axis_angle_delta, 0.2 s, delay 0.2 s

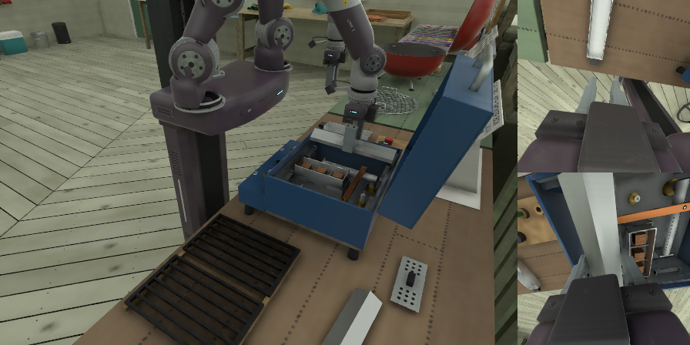R 406 29 185, -1 0 -100, 0 -100 0, 58. L 201 397 218, 0 0 -100, 0 -100 0, 28. Base. Camera 582 -745 594, -44 70 -56, 85 53 0

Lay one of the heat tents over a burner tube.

right position: -0.4 -0.5 -1.8; rotation: -0.57 -0.82 0.00 1.1; gripper: 4.7
left position: 0.0 0.0 0.0; rotation: 0.98 -0.17 -0.03 0.1
base: 0.0 0.0 0.0
